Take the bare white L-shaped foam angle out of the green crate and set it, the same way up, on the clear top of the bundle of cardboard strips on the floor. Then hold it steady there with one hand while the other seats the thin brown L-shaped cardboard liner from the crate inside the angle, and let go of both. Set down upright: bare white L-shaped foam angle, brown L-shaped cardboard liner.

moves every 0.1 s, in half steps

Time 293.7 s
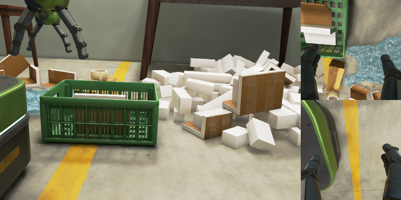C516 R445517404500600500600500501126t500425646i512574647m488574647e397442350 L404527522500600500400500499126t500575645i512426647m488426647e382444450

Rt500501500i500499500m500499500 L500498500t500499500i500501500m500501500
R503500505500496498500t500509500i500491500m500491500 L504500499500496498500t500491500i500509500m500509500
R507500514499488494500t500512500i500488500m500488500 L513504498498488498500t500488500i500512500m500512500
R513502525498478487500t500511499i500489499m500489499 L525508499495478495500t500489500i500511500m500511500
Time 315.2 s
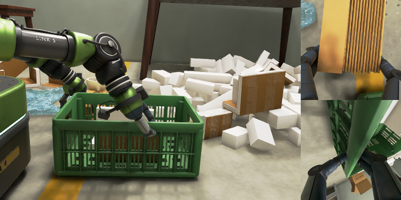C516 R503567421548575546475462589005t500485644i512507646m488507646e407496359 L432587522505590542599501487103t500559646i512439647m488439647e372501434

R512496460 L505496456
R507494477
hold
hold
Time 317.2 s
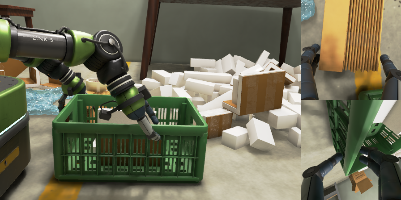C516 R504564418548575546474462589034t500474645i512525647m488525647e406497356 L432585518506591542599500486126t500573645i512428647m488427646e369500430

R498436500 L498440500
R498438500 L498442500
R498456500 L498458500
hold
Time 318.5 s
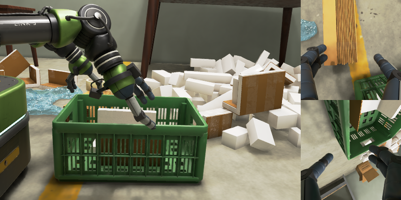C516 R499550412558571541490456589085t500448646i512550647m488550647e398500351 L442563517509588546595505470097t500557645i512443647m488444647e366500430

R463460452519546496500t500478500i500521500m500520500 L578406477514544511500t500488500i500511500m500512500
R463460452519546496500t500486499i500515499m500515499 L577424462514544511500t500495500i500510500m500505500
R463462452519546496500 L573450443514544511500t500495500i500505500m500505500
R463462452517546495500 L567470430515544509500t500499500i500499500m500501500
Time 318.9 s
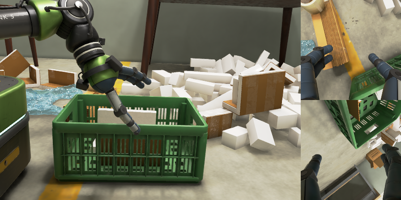C516 R494545405567566534509448585126t500426646i512573647m488573647e391502345 L453551513515586550587513452076t500547645i512454647m488453647e367501435

R462460454517546495500t500499500 L565484419515544509500t500493500i500504500m500505500
R462460454519546496500 L564492415515546509500t500499500i500503500m500502500
R462460454519546496500 L562496413514546511500t500493500i500506500m500505500
R463462452519546496500 L563498411514546511500t500501500i500501500m500501500
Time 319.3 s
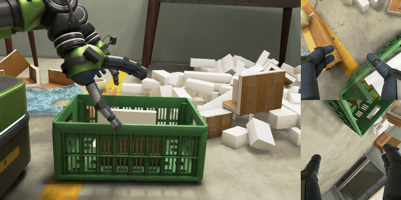C516 R488539397576561522528439574126t500425645i512574647m488575647e386502341 L464549501523582552571523434069t500543645i512457647m488457647e365501439

R463462452517546497500 L561500410514546511500t500502500i500499500
R464462454517546497500 L561500410514544511500m500499500
R468466459515540497500 L561502410515544509500i500499500
R474472468513530496500 L560510414515544509500
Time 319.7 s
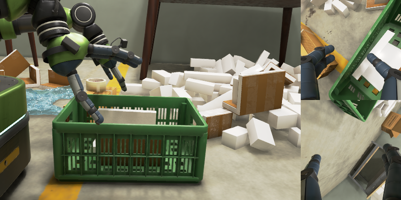C516 R482532388581558506545431557126t500425646i512574647m488575647e382503338 L475549485531579553548534420069t500544645i512457647m488458647e367502443

R484482478507520497500 L553536427512544511500
L544562444512542511500
L529576465509534508500
L518572481507524506500
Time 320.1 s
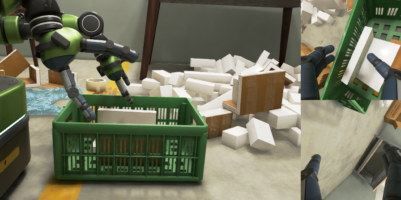C516 R480530385582557501549429551126t500425646i512574647m488575647e381503337 L483557475538577550527543414069t500544645i512457647m488458647e372502446

L507548493
hold
hold
L500502500
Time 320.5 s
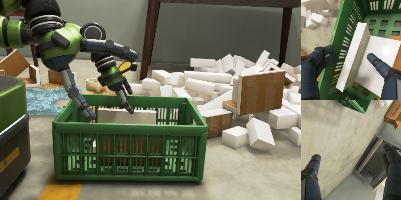C516 R480530385582557500549429551126t500425646i512574647m488575647e381503337 L484563474540577550522545413069t500544645i512457647m488458647e373502446

hold
hold
L501520506498500498500t500496500i500504500m500504500
L500544512497502495500t500488500i500512500m500512500
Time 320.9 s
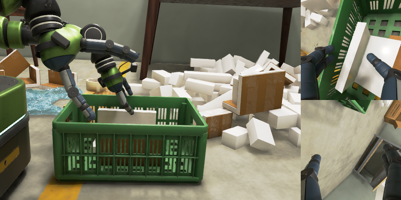C516 R480530385582557500549429551126t500425646i512574647m488575647e381503337 L484565474541577549522544413065t500542645i512459647m488460647e374502446

L499572514t500488500i500512500m500512500
L500586510t500488500i500512500m500512500
L501588506496500499500t500488500i500512500m500512500
L499582504494502499500t500488500i500513500m500512500
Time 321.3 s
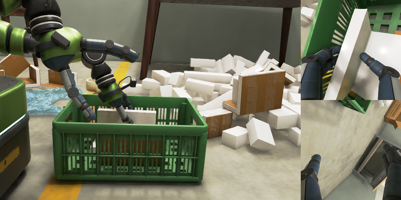C516 R480530385582557500549429551126t500425646i512574647m488575647e381503337 L484578476542577547522542412034t500526646i512475647m488475647e376502447

L498556500482508500500t500498499i500502499m500502499
L497528493471516500500t500495498i500505498m500505498
L496506489463520501500t500491497i500507498m500508498
L498494487459522500500t500488497i500509498m500509498
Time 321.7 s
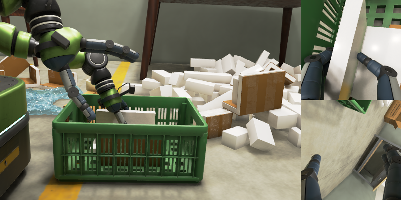C516 R480530385582557500549429551126t500425646i512574647m488575647e381503337 L484584475544583535516531406025t500521644i512479646m488480646e379503447

L500488488457524500500t500491497
L500488488457524500500t500491497i500508498m500507498
L500486492457522500500m500508498
L501486496459522500500
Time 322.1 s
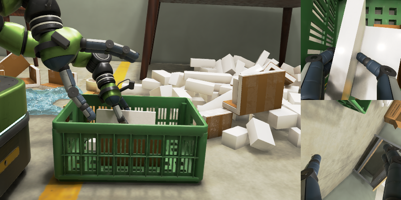C516 R480530385582557500549429551126t500425646i512574647m488575647e381503337 L484582472547588509503508400022t500519644i512481646m488481646e384502450

L500490500469516500500t500491497
hold
hold
hold
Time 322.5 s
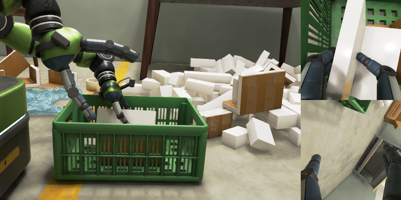C516 R480530385582557500549429551126t500425646i512574647m488575647e381503337 L484581472547588494496495400021t500519644i512482646m488482645e389502453

L500498500
hold
L500494500
L504472501
L506446499t500492498m500505499
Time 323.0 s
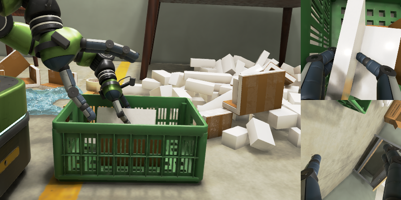C516 R480530386582557500549429551126t500425646i512574647m488575647e381503337 L484579472547588494496495400020t500519644i512482646m488482645e389502453

L513410498i500505499
L516380499
L520360500m500506499
L520350500
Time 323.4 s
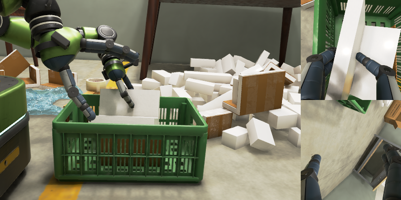C516 R480530385582557500549429551126t500425646i512574647m488575647e381503337 L487564472547588494496495400019t500518644i512482646m488482646e387502451

L521348498
L518350502500498498500
L504366519496488497500
L486386540491478494500
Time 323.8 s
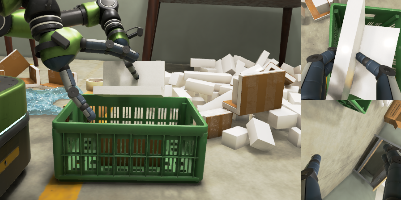C516 R480530385582557500549429551126t500425646i512574647m488575647e381503337 L489538474548587495500494400019t500518644i512482646m488483646e388502452

L466426558485466491500
L453460570484460489500
L446486575484454489500
L444498576484454489500
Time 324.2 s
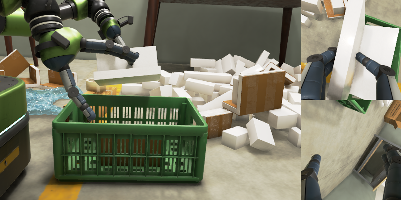C516 R480530385582557500549429551126t500425646i512574647m488575647e381503337 L482531485554584498521485403018t500518644i512482646m488483646e383502450

L444502574484452489500
L444504574482452488500
L445504572482452488500
L447504573484452489500
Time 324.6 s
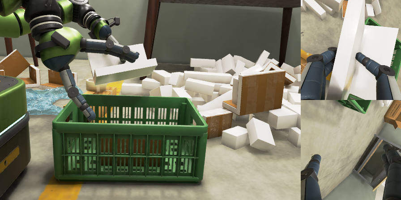C516 R480530385582557500549429551126t500425646i512574647m488575647e381503337 L474532497559581505544473414018t500518644i512483646m488483646e378502445

L447504571484452489500
L447504571484452489500t500493498i500506499m500506498
L447504571484452491500
L447504571484452491500
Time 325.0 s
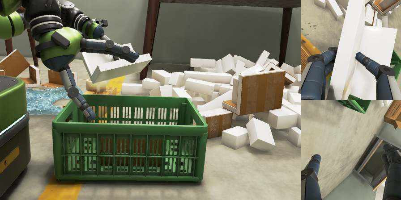C516 R480530385582557500549429551126t500425646i512574647m488575647e381503337 L465532509561578513562463431018t500518644i512483646m488483646e376502441

L447504571482452488500
L447504571482452488500
L447504573484452489500
L447504573484452489500
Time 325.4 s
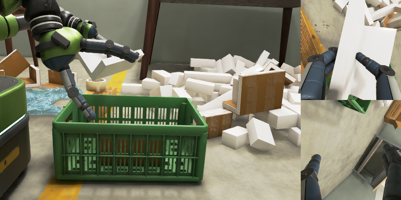C516 R480530385582557500549429551126t500425646i512574647m488575647e381503337 L458533519561576520574454451018t500518645i512483646m488483646e376502438

L445504572484452489500
L444504574484452489500
L442510576484452489500
L441518580484454491500
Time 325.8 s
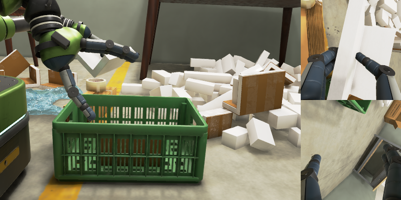C516 R480530385582557500549429551126t500425646i512574647m488575647e381503337 L449534531560575529580445476017t500518645i512483646m488483646e377502437

L441542582484456491500
L441568582485460491500
L449598569491470494500
L458616555495482497500
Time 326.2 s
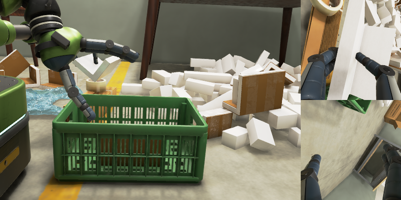C516 R480530385582557500549429551126t500425646i512574647m488575647e381503337 L439546545556575535580440500017t500518644i512484646m488483646e379502441

L472610537
L481590525500496500500
L489558514
hold
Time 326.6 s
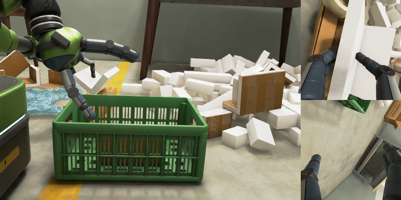C516 R480530386582557500549429551126t500425646i512574647m488575647e381503337 L436560550556575536579439502017t500518644i512484646m488483646e380503447

hold
hold
hold
hold
L500512500500502500500
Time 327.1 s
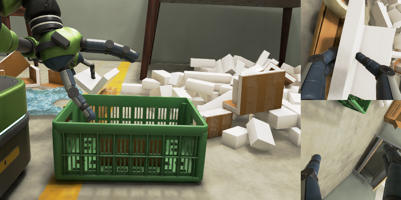C516 R480530386582557500549429551126t500425646i512574647m488575647e381503337 L436561550556575537580440502017t500518644i512484646m488483646e380503448

L500528498500504500500
L500540498
L500542498500506500500
L494534501
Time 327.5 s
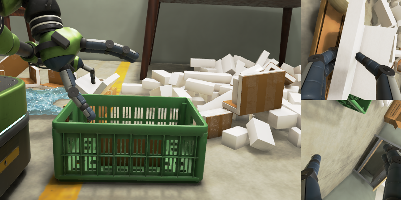C516 R480530386582557500549429551126t500425646i512574647m488575647e381503337 L436567549556575535580440500017t500518644i512484646m488483646e380502451

L487526502
L484522501
L485518501
L489512502
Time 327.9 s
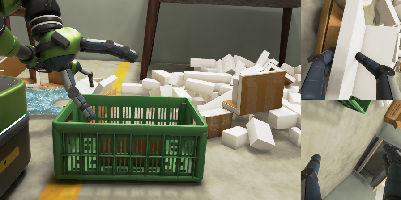C516 R480530386582557500549429551126t500425646i512574647m488575647e381503337 L434571550557575535580440499017t500517644i512483646m488484646e381502453

hold
Lt500492498i500507497m500506498
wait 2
Lt500497499i500504499m500503499
Lt500501500i500500501m500501500
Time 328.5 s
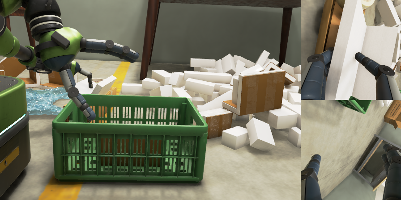C516 R480530385582557500549429551126t500425646i512574647m488575647e381503337 L434571550557575535580439500017t500517644i512482647m488483646e381502454

Lt500502500i500499500m500498500
Lt500503500i500497500m500497500
Lt500504500i500496499m500496500
Lt500509500i500491499m500492500
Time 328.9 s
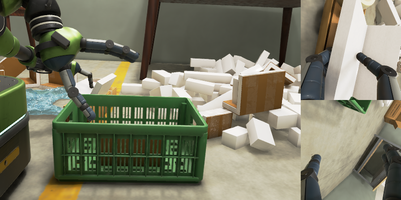C516 R480530386582557500549429551126t500425646i512574647m488575647e381503337 L434572550557575535580440500024t500520644i512479647m488480646e381502454

Lt500511501i500490500m500489501
Li500492500m500491500
hold
Lt500502500
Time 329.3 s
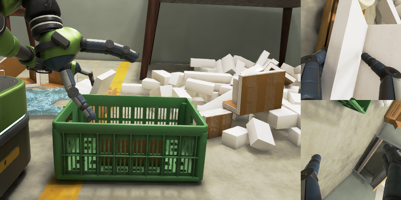C516 R480530386582557500549429551126t500425646i512574647m488575647e381503337 L434572550557575535580440499044t500531645i512470647m488470646e381502454

L494498501m500499500
L481500502t500501500
L471500504
L464502505
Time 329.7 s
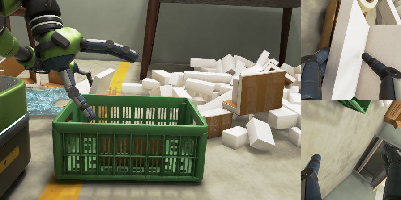C516 R480530386582557500549429551126t500425646i512574647m488575647e381503337 L431572550557575535580440499046t500532645i512469647m488469646e380502454

L462502507
L460502506
L460500506
L460498506
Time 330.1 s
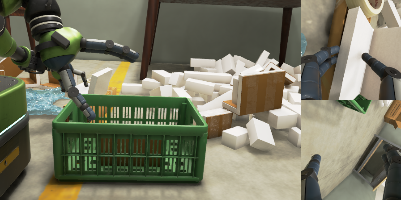C516 R480530386582557500549429551126t500425646i512574647m488575647e381503337 L425572551557575535580440499046t500532645i512469647m488469646e380502455

L460482506
L460454506
L464434505
L473428505
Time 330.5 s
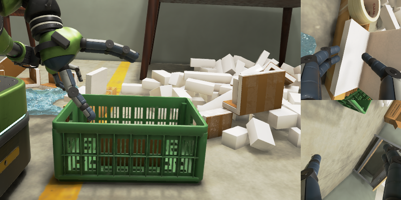C516 R480530386582557500549429551126t500425646i512574647m488575647e381503337 L419567552557575535580440499046t500532645i512469647m488469646e379502454

L484440501
L492462500
hold
hold
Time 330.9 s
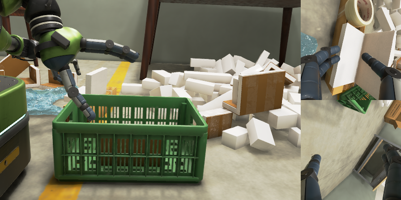C516 R480530386582557500549429551126t500425646i512574647m488575647e381503337 L417560553557575535580440500046t500532645i512469647m488469646e380502452

L500496500
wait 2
L505484485504506501500t500499500i500501500m500501500
L509470465505514503500t500495499i500504499m500503499
L518450440511526508500t500499500i500501500m500501500
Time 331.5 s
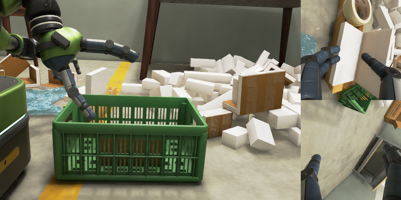C516 R480530386582557500549429551126t500425646i512574647m488575647e381503337 L417558551557575534580440497043t500530645i512470646m488470646e380502450

L524436421514534511500t500496500i500503500m500503500
L531430408516540513500t500499501m500502501
L538432402516542513500t500497500m500502500
L546442401516544513500t500500501i500500501m500499500
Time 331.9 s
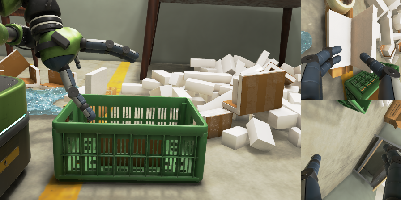C516 R480530386582557500549429551126t500425646i512574647m488575647e381503337 L422548537558576529581447476038t500528645i512473646m488473646e380502440

L555454401516544513500t500501500m500501500
L563468400516546513500t500501500
L569478400516546511500i500501499m500501500
L573484400516546511500i500501499
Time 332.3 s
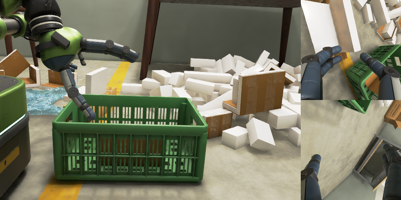C516 R480530385582557500549429551126t500425646i512574647m488575647e381503337 L432542521558579522576457452038t500528646i512473647m488473646e379501432

L577488399516544511500
L581492394516544511500
L581498390516544511500
L583504384516542511500
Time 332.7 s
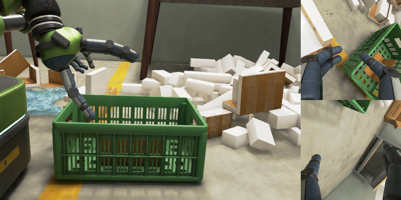C516 R480530385582557500549429551126t500425646i512574647m488575647e381503337 L444541504556581515565468431038t500528646i512473646m488473646e373500427

L583506384516540511500
L583508382514540511500
L583510382514538511500
L583512382514538511500
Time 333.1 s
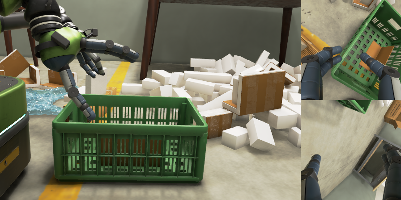C516 R480530385582557500549429551126t500425646i512574647m488575647e381503337 L458542486553584510550479416038t500528646i512473646m488473646e364499428

L583512382514538511500
L583510382514540511500
L583510382512540511500
L583512382512538511500
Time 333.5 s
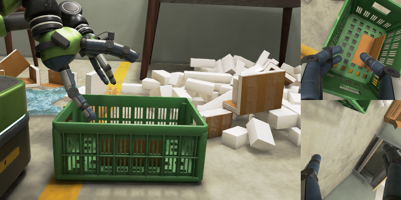C516 R480530385582557500549429551126t500425646i512574647m488575647e381503337 L471544467549587507532489406038t500528646i512473646m488473646e363500438

L583518382512536511500
L578534387513534509500
L571556392511530508500
L555582407507524506500
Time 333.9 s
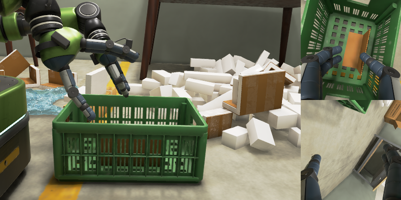C516 R480530385582557500549429551126t500425646i512574647m488575647e381503337 L483550449545589504514498401038t500528646i512473646m488473646e371502446

L542598423505518505500
L526596442504512503500
L516580460502508502500
L509552477
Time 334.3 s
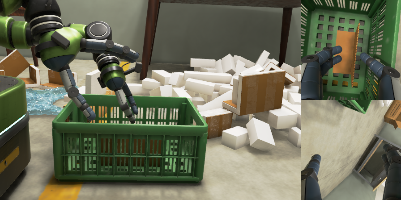C516 R480530385582557500549429551126t500425646i512574647m488575647e381503337 L489564438543590503506501400038t500528646i512473646m488473646e378503447

hold
hold
hold
hold
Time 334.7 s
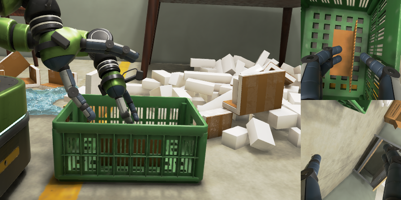C516 R480530385582557500549429551126t500425646i512574647m488575647e381503337 L489568436543590503505501400038t500528646i512473646m488473646e380503447

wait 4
L502498500
hold
hold
L500500502
hold
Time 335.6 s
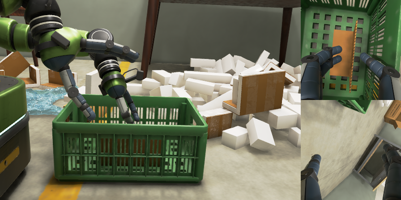C516 R480530385582557500549429551126t500425646i512574647m488575647e381503337 L489568437543590503505501400038t500528646i512473646m488473646e380503447

hold
L498510498t500496500i500504500m500504500
L497522493t500495500
L498532491500502500500t500495500i500504500m500505500
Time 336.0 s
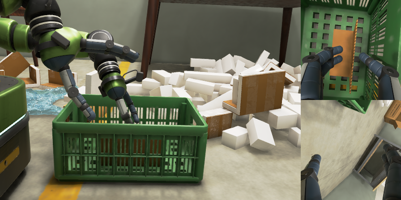C516 R480530385582557500549429551126t500425646i512574647m488575647e381503337 L489569437543590503505500400034t500526646i512475646m488475646e380503447

L498536491t500495500i500504500m500505500
L497538493t500495500i500504500m500504500
L497540493t500495500i500504500m500504500
L497540495t500495500i500504500m500504500
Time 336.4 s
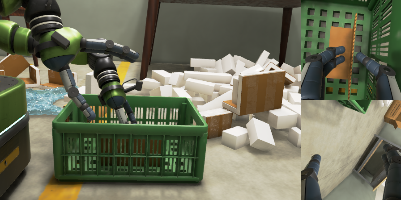C516 R480530385582557500549429551126t500425646i512574647m488575647e381503337 L489575435542591502504500400023t500520646i512480646m488480646e381503447

L499536496t500495500i500504500m500504500
L498524498t500495500i500504500m500505500
Lt500495500i500504500m500505500
L500504500t500495500i500504500m500505500
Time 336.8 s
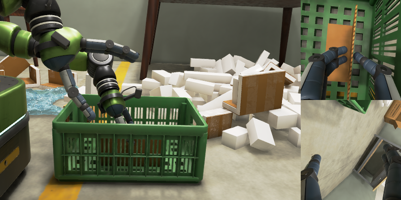C516 R480530385582557500549429551126t500425646i512574647m488575647e381503337 L489580435542590502504500400011t500513646i512485646m488486646e382502448

Lt500495500i500504500m500505500
Lt500495500i500504500m500505500
Lt500495500i500504500m500505500
Lt500499500i500504500m500501500
